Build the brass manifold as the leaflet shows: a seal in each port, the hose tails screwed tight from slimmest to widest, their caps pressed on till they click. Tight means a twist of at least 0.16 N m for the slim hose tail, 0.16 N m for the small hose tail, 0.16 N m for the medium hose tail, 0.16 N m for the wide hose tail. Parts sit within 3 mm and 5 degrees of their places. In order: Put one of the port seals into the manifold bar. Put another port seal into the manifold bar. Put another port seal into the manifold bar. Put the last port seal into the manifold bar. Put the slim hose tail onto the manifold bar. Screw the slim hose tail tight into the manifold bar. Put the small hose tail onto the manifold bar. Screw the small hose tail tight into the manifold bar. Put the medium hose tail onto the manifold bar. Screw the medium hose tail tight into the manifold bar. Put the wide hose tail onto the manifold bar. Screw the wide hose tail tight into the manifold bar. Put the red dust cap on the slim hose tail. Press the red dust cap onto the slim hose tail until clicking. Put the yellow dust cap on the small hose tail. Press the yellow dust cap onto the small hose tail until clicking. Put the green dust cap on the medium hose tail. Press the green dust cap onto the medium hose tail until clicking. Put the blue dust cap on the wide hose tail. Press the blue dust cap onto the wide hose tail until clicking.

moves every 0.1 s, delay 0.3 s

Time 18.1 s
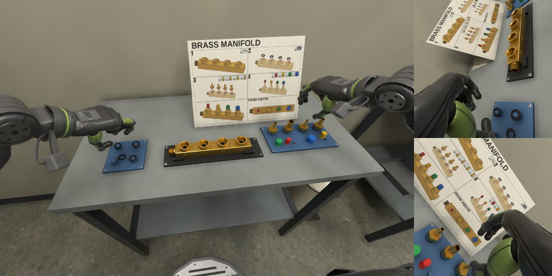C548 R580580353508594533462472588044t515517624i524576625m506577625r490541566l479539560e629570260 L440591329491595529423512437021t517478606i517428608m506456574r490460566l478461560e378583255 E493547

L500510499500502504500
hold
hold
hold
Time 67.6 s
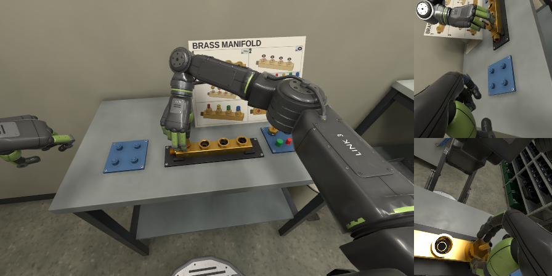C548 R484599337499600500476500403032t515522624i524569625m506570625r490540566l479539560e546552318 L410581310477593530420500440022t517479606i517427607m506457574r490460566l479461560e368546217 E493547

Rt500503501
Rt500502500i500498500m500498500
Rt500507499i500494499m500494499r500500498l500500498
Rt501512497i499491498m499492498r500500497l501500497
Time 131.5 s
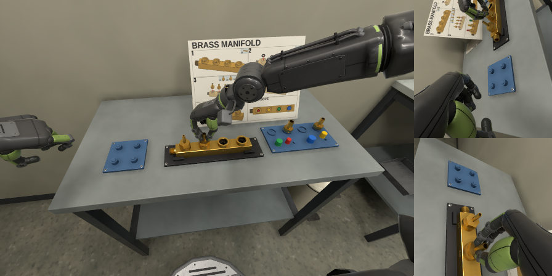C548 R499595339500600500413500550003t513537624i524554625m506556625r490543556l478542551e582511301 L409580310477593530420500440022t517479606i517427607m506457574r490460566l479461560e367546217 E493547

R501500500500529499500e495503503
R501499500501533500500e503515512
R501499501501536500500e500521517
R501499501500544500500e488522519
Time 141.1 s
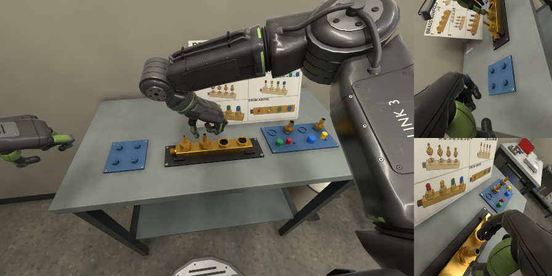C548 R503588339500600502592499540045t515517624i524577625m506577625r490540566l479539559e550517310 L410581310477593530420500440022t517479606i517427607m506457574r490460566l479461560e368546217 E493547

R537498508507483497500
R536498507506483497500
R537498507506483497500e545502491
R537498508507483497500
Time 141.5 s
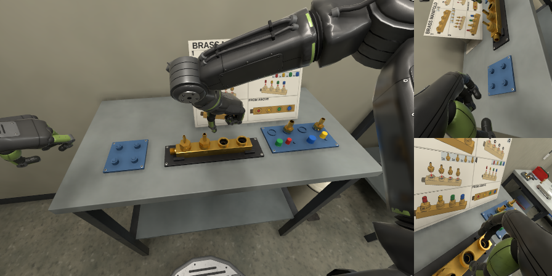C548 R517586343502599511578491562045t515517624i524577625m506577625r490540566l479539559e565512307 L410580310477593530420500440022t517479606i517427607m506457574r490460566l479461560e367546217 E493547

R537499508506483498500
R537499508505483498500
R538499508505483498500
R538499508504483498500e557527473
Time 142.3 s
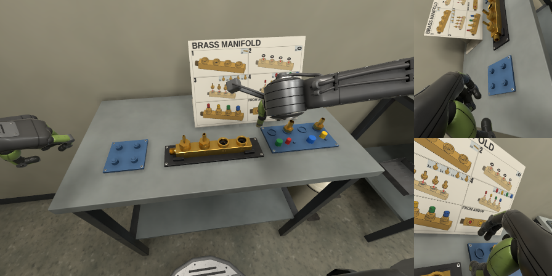C548 R548585351500597526536476590045t515517624i524577625m506577625r490540566l479539559e609525290 L409580310477593530420500440022t517479606i517427607m506457574r490460566l479461560e367546217 E493547

R539499510497482498500e528527461
R538499510497483497500
R538499510496483497500
R538500511495482497500
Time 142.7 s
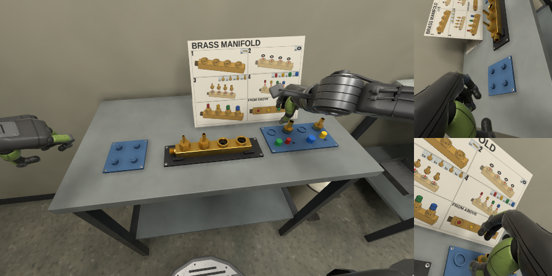C548 R565586355497597523510477597045t515517624i524577625m506577625r490540566l479539559e625539273 L409580310477593530420500440022t517479606i517427607m506457574r490460566l479461560e367546217 E493547

R537500511494482497500
R537499511494483497500
R537499511494483497500
R536500510494482496500
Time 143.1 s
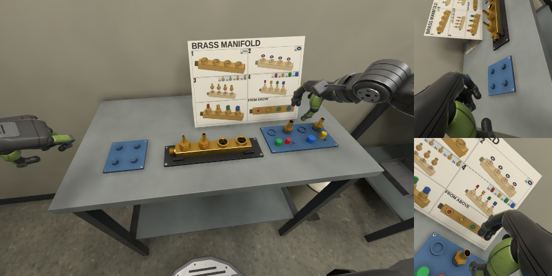C548 R581586360495599515484484597045t515517624i524577625m506577625r490540566l479539559e629544264 L409580310477593530420500440022t517479606i517427607m506457574r490460566l479461560e367546217 E493547

R535502510494482496500
R534504510494483497500
R528512508495484498500e491493518
R519520505497486498500
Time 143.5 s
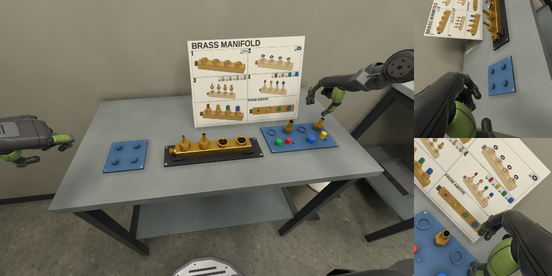C548 R598586364497600505459494591045t515517624i524577625m506577625r490540566l479539559e628543267 L409580310477593530420500440022t517479606i517427607m506457574r490460566l479461560e367546217 E493547

R511521503499491498500
R504519500500495499500
R500512499
R500504499500499500500
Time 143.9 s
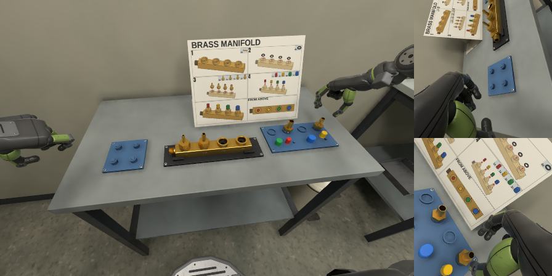C548 R607593366500600499442501582045t515517624i524577625m506577625r490540566l479539559e625542274 L409580310477593530420499440022t517479606i517427607m506457574r490460566l479461560e367546217 E493547

hold
hold
hold
hold
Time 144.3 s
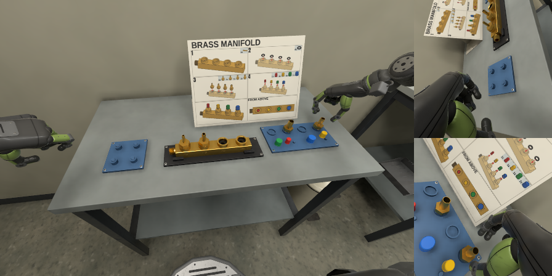C548 R607597366500600499440501580045t515517624i524577625m506577625r490540566l479539559e625543275 L409580310477593530420499440022t517479606i517427607m506457574r490460566l479461560e367546217 E493547

R499499499
R498499499
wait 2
R500506499
R501514499501500500500
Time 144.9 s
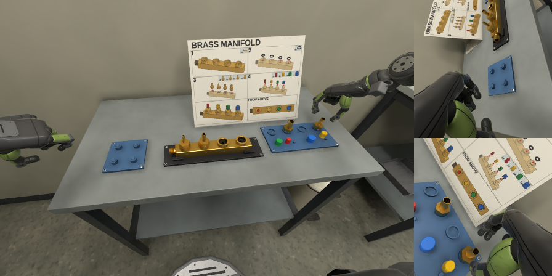C548 R607597366500600499440501580045t515517624i524577625m506577625r490540566l479539559e625543275 L409580310477593530420499440022t517479606i517427607m506457574r490460566l479461560e367546217 E493547

R501521498
R501522498
R500518499
R500512500
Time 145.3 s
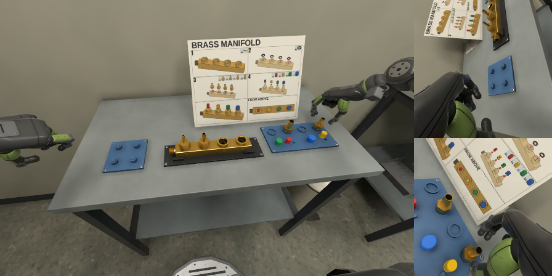C548 R607602366500600500440500580045t515517624i524577625m506577625r490540566l479539559e625544274 L409580310477593530420500440022t517479606i517427607m506457574r490460566l479461560e367546217 E493547

R499505499
hold
hold
hold
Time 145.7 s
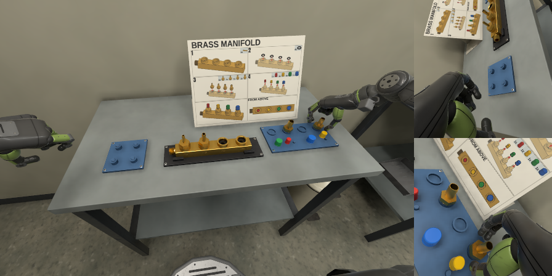C548 R607608366500600500440500580045t515517624i524577625m506577625r490540566l479539559e625546275 L409580310477593530420499440022t517479606i517427607m506457574r490460566l479461560e367546217 E493547

Rt500505500i500495500m500495500
R500499500
Rt500505500i500495500m500495500
Rt500504500i500495500m500495500
Rt500504500i500495500m500495500
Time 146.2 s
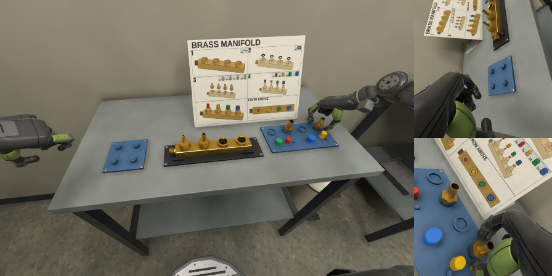C548 R607608366500600500440500580038t515520624i524573625m506573625r490540566l479539559e625546275 L409580310477593530420499440022t517479606i517427607m506457574r490460566l479461560e367546217 E493547

Rt500504500i500495500m500495500
Rt500499500i500495500m500495500
Ri500495500m500499500
Rt501507499i500498500m500498499
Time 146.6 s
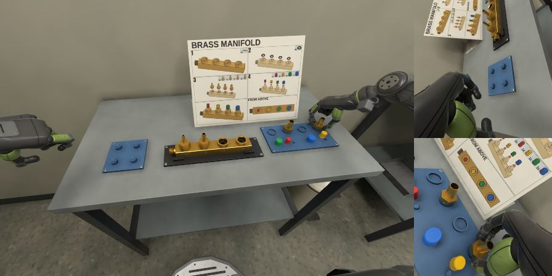C548 R607608366500600500440500580028t515524625i524568625m506567625r490540566l479539559e625546275 L409580310477593530420499440022t517479606i517427607m506457574r490460566l479461560e367546217 E493547

Rt501516497i499497499m500496498r500500497l500500498
R500498499t502521495i499495498m499493497l501500497
R500490499500499500500t501518495i499493497r500500497
R499480499500498500500t501518495i499490497m499490496r500500497l501501497
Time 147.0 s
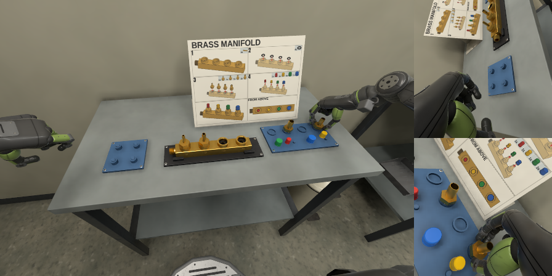C548 R607608366500600500440500580026t515525625i524566626m507566625r490540565l478539559e625546275 L409580310477593530420499440022t517479606i517427607m506457574r490460566l479461560e367546217 E493547

R498467499500497500500
R494459497500495500500m500490497r500500497l500500498e499487499
R478463493500493499500i499491498r500501497l500500498
R461475488500491499500
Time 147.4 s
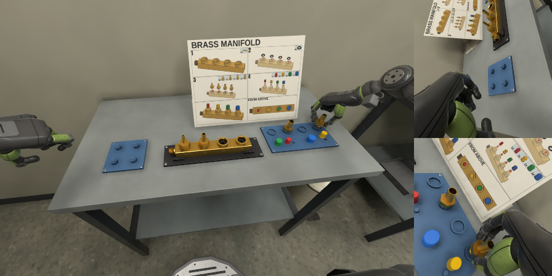C548 R607601366500600500438500579025t515526624i524566625m506566625r490540561l479540555e625545274 L409580310477593530420499440022t517479606i517427607m506457574r490460566l479461560e367546217 E493547

R451487485500490500500r500501497l500501498
R447493485500491500500
R446497484500491500500e497494504
R446498484500491501500r500501499l500501499e496492505
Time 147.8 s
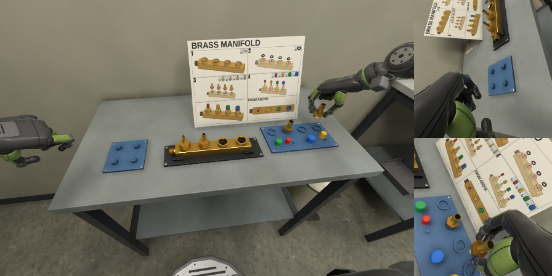C548 R593590362501600500429500570025t515526624i524566625m506566626r490541558l478540553e625541274 L409580310477593530420499440022t517479606i517427607m506457574r490460566l479461560e367546217 E493547

R446498484500491501500e493491510
R446499483500491500500
R447499484500491500500r500501499
R447499484500490501500
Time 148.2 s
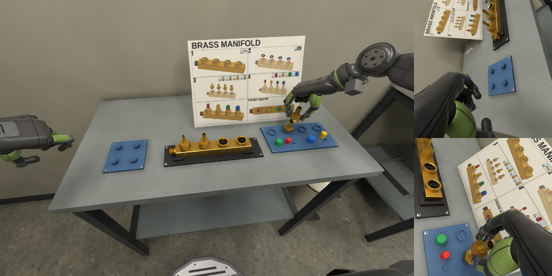C548 R569590356501600500420500560025t515526624i524566625m506566626r490542557l478542551e623538276 L409580310477593530420499440022t517479606i517427607m506457574r490460566l479461560e367546217 E493547

R448499484500490501500e484488519
R447499484500491501500
R447499484500491500500
R448501484500491500500
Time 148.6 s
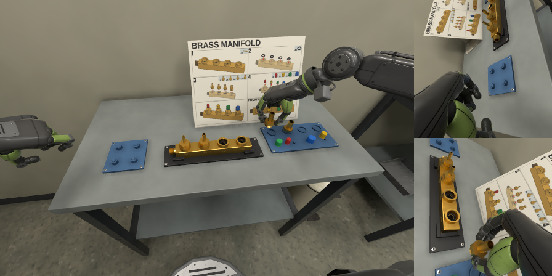C548 R546590350501600500412500548025t515526624i524566625m506566626r490543556l478542551e618534284 L409580310477593530420499440022t517479606i517427607m506457574r490460566l479461560e367546217 E493547

R452501485500491501500e475490522
R459502487500492501500e476490519
R470503490500494501500
R482505493500496500500
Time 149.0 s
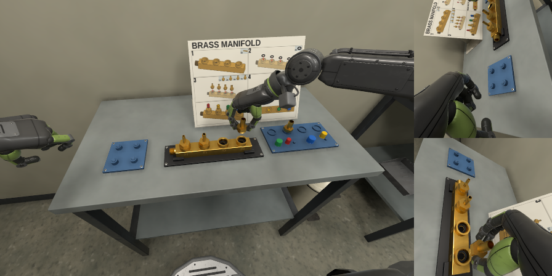C548 R524590343501600500407501536025t515526624i524566625m506566626r490543556l478542551e608530294 L409580310477593530420499440022t517479606i517427607m506457574r490460566l479461560e367546217 E493547

R493503497
hold
hold
R501499499500500501500
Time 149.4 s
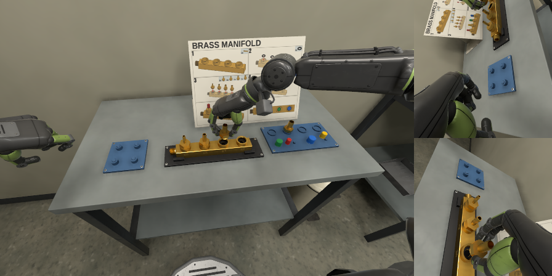C548 R514592341501600500404501530025t515526624i524566625m506566626r490543556l478542551e602529299 L409581310477593530420500440022t517479606i517427607m506457574r490460566l479461560e367546217 E493547

R501499499
R501500499
R502505499
R502510499
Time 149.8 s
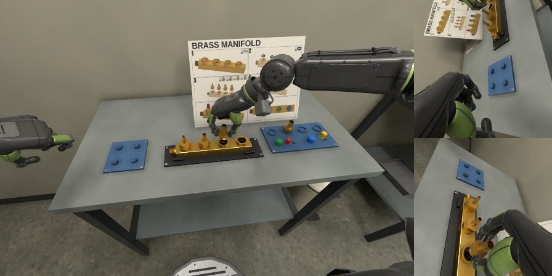C548 R514592341500600500404500530025t515526624i524566625m506566626r490543556l478542551e602529299 L409580310477593530420500440022t517479606i517427607m506457574r490460566l479461560e367546217 E493547

R502511499
R502509499
R501507499
R501505499
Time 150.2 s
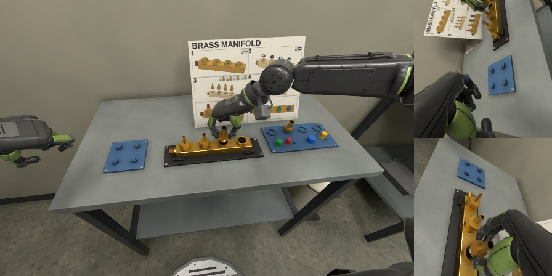C548 R514596341500600500404500530025t515526624i524566625m506566626r490543556l478542551e602531299 L409580310477593530420500440022t517479606i517427607m506457574r490460566l479461560e367546217 E493547

hold
hold
R501500499500508500500
R501500499500517500500e496481496
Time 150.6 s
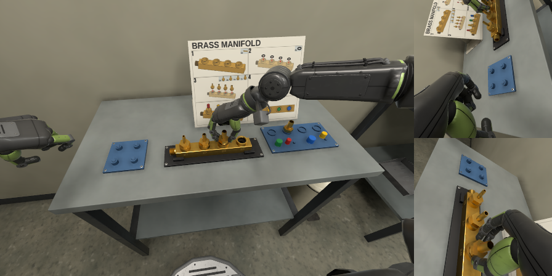C548 R514599341500600500404500530025t515526624i524566625m506566625r490543556l478542551e602532300 L409580310477593530420500440022t517479606i517427607m506457574r490460566l479461560e367546217 E493547

R501500499500523500500
R501500499500527499500e491479497
R501500498500530499500e495493500
R501500499500533500500
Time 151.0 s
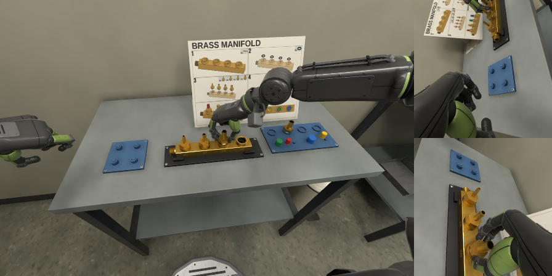C548 R514599341500600500413500549025t515526624i524566625m506566625r490543556l478542551e600525298 L409581310477593530420500440022t517479606i517427607m506457574r490460566l479461560e367546217 E493547

R501500499500536500500
R501500499500540500500
R501500499500545500500
R501500499500548500500e462492517
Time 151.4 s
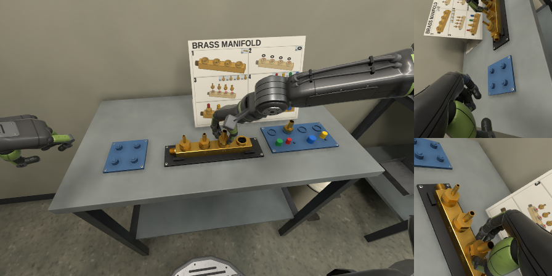C548 R514598341500600500445500583025t514526624i524566625m506566626r490543556l478542551e597522299 L409580310477593530420500440022t517479606i517427607m506457574r490460566l479461560e367546217 E493547

R501500499500548500500
R501500499500547499500e454493515
R501500499499547499500
R501500499499547500500
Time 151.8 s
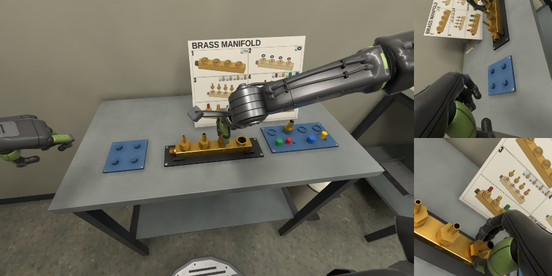C548 R515599341499600500509500600025t514526624i524565625m506566626r490543556l478542551e583520306 L409580310477593530420500440022t517479606i517427607m506457574r490460566l479461560e367546217 E493547

R501500499500548500500t504518495m500490496e461505510
R501500499499548500500
R500499499499547500500
R500499499499542500500e475509505
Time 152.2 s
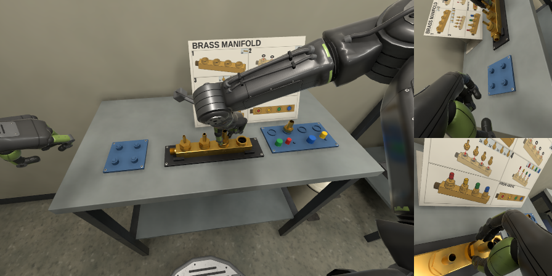C548 R515599341499600501571500571025t514526624i524565625m506566625r490543556l478542551e566520311 L409580310477593530420500440022t517479606i517427607m506457574r490460566l479461560e367546217 E493547

R500500499499536500500
R500499499499524500500
R500499499
hold
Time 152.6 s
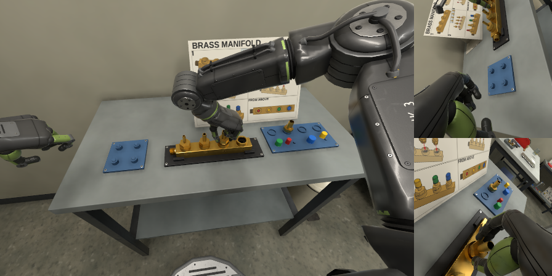C548 R515599341500600501599500516025t514526624i524565625m507566625r490543556l478542551e556524313 L409580310477593530420500440022t517479606i517427607m506457574r490460566l479461560e367546217 E493547

hold
Rt503511498i499495499m499494498
R499499499t500502500i500499500m500499500
Rt500498500i500502500m500502500
R499498499499498501500t500496500i500504500m500503500
R500491498499493501500t500496500m500503500
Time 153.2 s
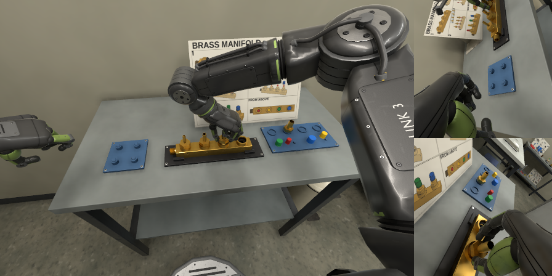C548 R515599341500600500600500508026t514525625i524566626m506566626r490543556l478542551e555524314 L409580310477593530420500440022t517479606i517427607m506457574r490460566l479461560e367546217 E493547

R501485498500486501500t500498500i500502500
R501488499500471500500
R501495498500457500500t501500500i500502500m500501500r500500503l501498502e521487493
R501499499500450500500r500499504l501497503e529488492
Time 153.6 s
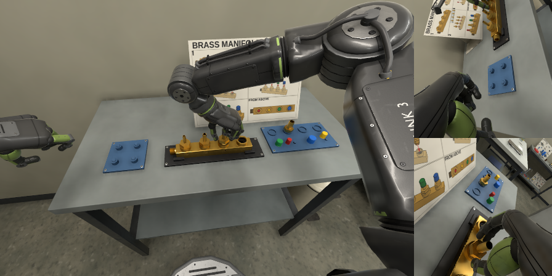C548 R515595340499600500598500519033t514521625i524570626m507570626r490543556l478542551e557522312 L409580310477593530420500440022t517479606i517427607m506457574r490460566l479461560e368546217 E493547

R501499499500449500500t501501500r500498507l500499504
R501499499500449500500r500499504l500499503
R501499499500449501500r499500504e545501488
R501500499499449501500r500500502l500500502
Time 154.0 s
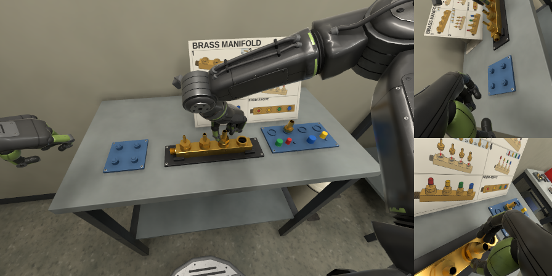C548 R515595341500600500563500578035t514522624i524572626m507571626r490541560l479539554e569518310 L410580310477593530420500440022t517479606i517427607m506457574r490460566l479461560e368546217 E493547

R501499499500449500500r500500502l501500502e548510484
R502499499500449501500r500500502
R502499499500451501500l500500502e537511483
R501500500500457501500r500499501l500500502e524504486
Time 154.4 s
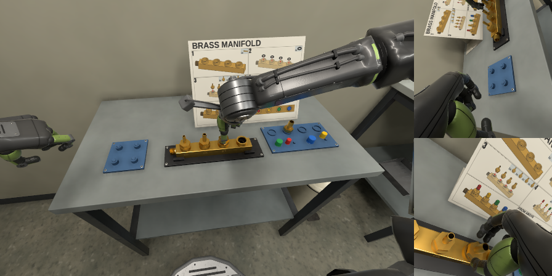C548 R514595341501600500491501600034t515522624i524572626m507571626r490541564l478539557e588520304 L409580310477593530420500440022t517479606i517427607m506457574r490460566l479461560e367546217 E493547

R501499500500463501500r500499501
R501499500499466501500
R501498501500466501500e512523501
R501499501500466501500e511538506
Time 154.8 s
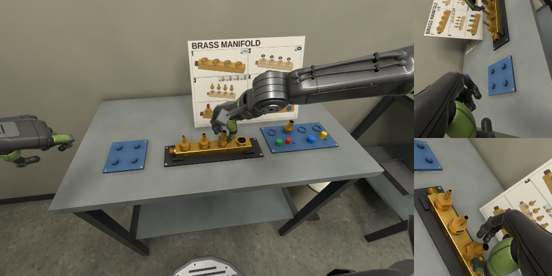C548 R514595341501600500433500574034t515522624i524572626m507571626r490540566l479539559e600523298 L409580310477593530420500440022t517479606i517427607m506457574r490460566l479461560e367546217 E493547

R502500500500466500500e506543509
R502500500500462500500e498545512
R501499500501456500500
R501500499500452500500
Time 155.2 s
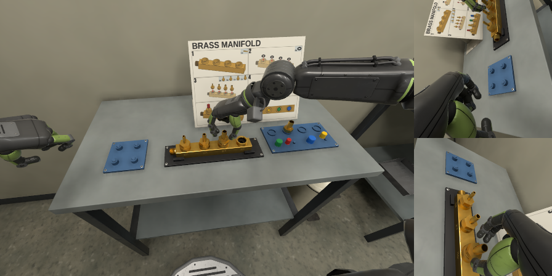C548 R514595341500600500405500533034t515522624i524572626m507571626r490540566l479539559e604537300 L409580310477593530420500440022t517479606i517427607m506457574r490460566l479461560e367546217 E493547

R500498499500449500500
R500499499500449500500
R500499499501448500500
R501499499501448500500e454497519
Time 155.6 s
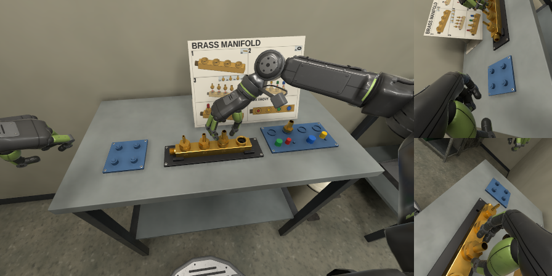C548 R515595341500600500406500465034t515522624i524572626m507571626r490540566l479539559e595548307 L409580310477593530420500440022t517479606i517427607m506457574r490460566l479461560e367546217 E493547

R501500499500448500500
R501499499500448499500e452493513
R501499499501449499500e457483508
R501499500501453499500e461473504
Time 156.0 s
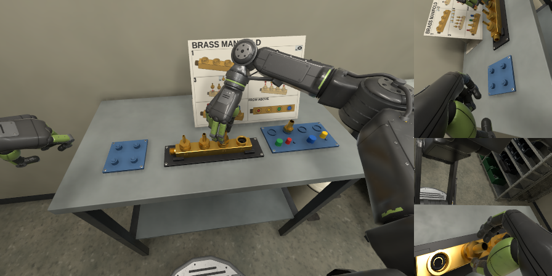C548 R514594340499600500457499410034t515522624i524572626m507571626r490540566l479539559e577549315 L409580310477593530420499440022t517479606i517427607m506457574r490460566l479461560e367546217 E493547

R501499500501461499500e468473501
R501498500501474499500e480479498
R502499500501489499500
hold
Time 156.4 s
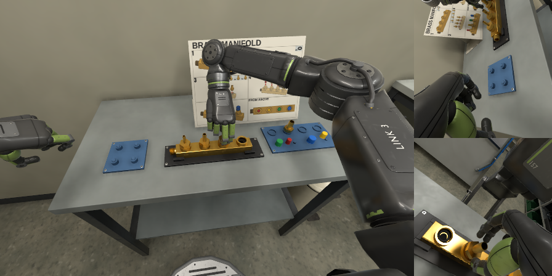C548 R514595340499600500524500403034t515522624i524572626m507571626r490540566l479539559e562541317 L409580310477593530420500440022t517479606i517427607m506457574r490460566l479461560e368546216 E493547

hold
R502499499500500500500
hold
Rt500505500i500494500m500494500
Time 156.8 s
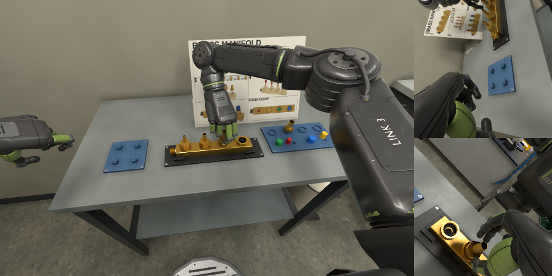C548 R514595341500600500533500406034t515522624i524572626m507571626r490540566l479539559e560538317 L410580310477593530420500440022t517479606i517427607m506457574r490460566l479461560e367546217 E493547

hold
Rt500505500i500494500m500494500
Rt500505500i500493500m500494500
Rt500504500i500494500m500494500
Rt500504500i500493500m500494500
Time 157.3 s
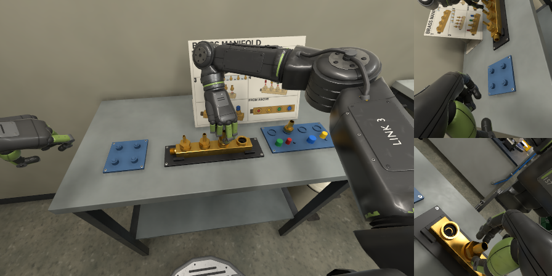C548 R515595340500600500533500406025t515527624i524567626m507566626r490540566l479539559e560538317 L409580310477593530420500440022t517479606i517427607m506457574r490460566l479461560e368546217 E493547

Rt500505500i500493499m500493499
Rt500505500i500493499m500493499
Rt500505500i499498499m500499499
Rt500504498i499497499m499497498
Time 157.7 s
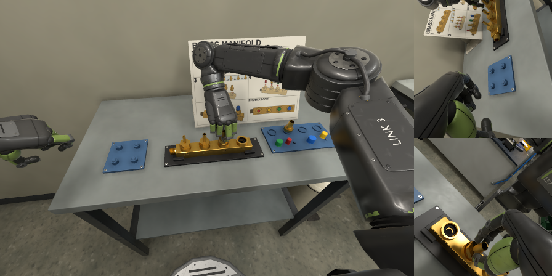C548 R515595340500600500533500406013t515531625i524559626m507559626r490540566l479539559e560538317 L409580310477593530420500440022t517479606i517427607m506457574r490460566l479461560e367546217 E493547

Rt501510496i498495498m499494497r500500497l500501498
Rt502514495i498492497m499491496l501500497
R501499499500502500500r500500497l501501497
R500499499501512500500i499492497r500500497l501501498
